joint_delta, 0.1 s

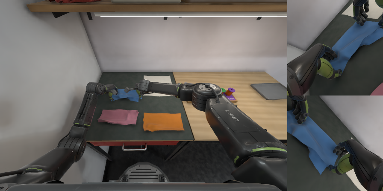R joints 76 7 -102 64 -137 48 -114, 617 36 840, 7 1 -100, 97 24 7, 44, tips 15 17 124, 21 76 125, 4 76 125, -12 77 121, -28 79 110. L joints 29 16 -10 83 24 -69 -6, 600 223 839, 6 -1 -100, -97 25 -6, 44, tips 15 -18 124, 21 -76 126, 4 -77 125, -13 -77 122, -28 -79 109. Torso joints 447. Base. Head 0 49. Camera 103 1 1414, 66 0 -75, 0 -100 0

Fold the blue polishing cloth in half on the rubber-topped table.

R495498498496496496503501t500500500m500500500r500500500l500500500 L497499499495499507499499t500500500i500500500m500499500r500499500l500500500 B500500500
